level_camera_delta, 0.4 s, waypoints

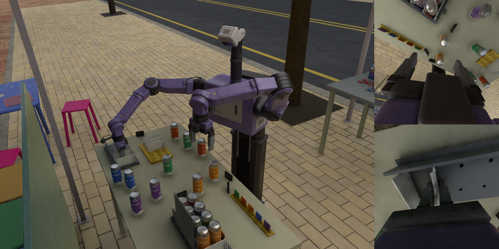R -447 1018 1452, 0 100 0, -46 0 89, 17. L 22 725 1104, 0 100 0, -73 0 68, 94. Base. Camera 1057, -3 49 87, 100 6 0

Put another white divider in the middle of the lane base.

R503438502 L499501500500500500500 B500500500
